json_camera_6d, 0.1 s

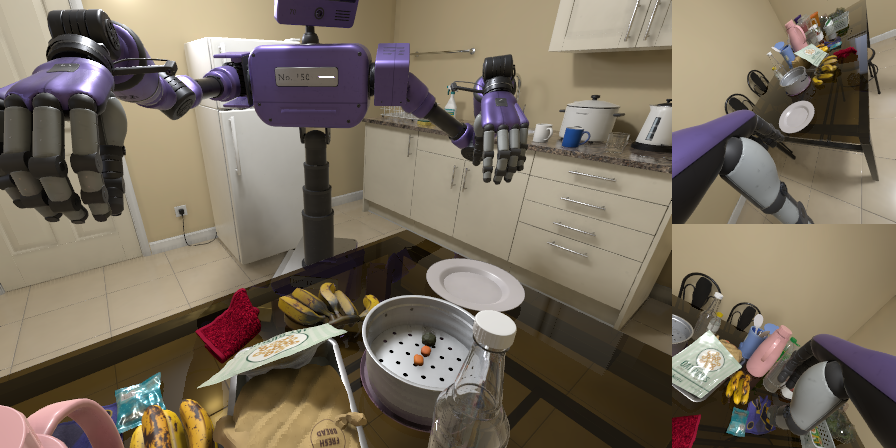R -362 -33 506, 9 98 16, 27 13 -95, 55, tips 26 41 218, 36 123 219, 7 123 219, -22 124 213, -48 127 191. L 495 -190 1093, 1 91 42, 16 -42 89, 168, tips 26 18 216, 37 -182 218, 7 -183 219, -22 -184 213, -49 -181 180. Camera 1272, 0 -91 -42
{"right": {"position": [-0.362, -0.033, 0.506], "rotation": [0.958, -0.131, 0.254, 0.271, 0.133, -0.953], "gripper": 0.055, "thumb": [0.026, 0.041, 0.218], "index": [0.036, 0.123, 0.219], "middle": [0.007, 0.123, 0.219], "ring": [-0.022, 0.124, 0.213], "little": [-0.048, 0.127, 0.191]}, "left": {"position": [0.495, -0.190, 1.093], "rotation": [-0.987, -0.062, 0.150, 0.163, -0.418, 0.894], "gripper": 0.168, "thumb": [0.026, 0.018, 0.216], "index": [0.037, -0.182, 0.218], "middle": [0.007, -0.183, 0.219], "ring": [-0.022, -0.184, 0.213], "little": [-0.049, -0.181, 0.180]}}

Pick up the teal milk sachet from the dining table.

{"right": {"position": [-0.361, -0.031, 0.501], "rotation": [0.962, -0.118, 0.248, 0.260, 0.107, -0.960], "gripper": 0.055, "thumb": [0.026, 0.041, 0.218], "index": [0.036, 0.123, 0.219], "middle": [0.007, 0.123, 0.219], "ring": [-0.022, 0.124, 0.213], "little": [-0.048, 0.127, 0.191]}, "left": {"position": [0.495, -0.190, 1.093], "rotation": [-0.987, -0.064, 0.150, 0.164, -0.417, 0.894], "gripper": 0.168, "thumb": [0.026, 0.018, 0.216], "index": [0.037, -0.182, 0.218], "middle": [0.007, -0.183, 0.219], "ring": [-0.022, -0.184, 0.213], "little": [-0.049, -0.181, 0.180]}}
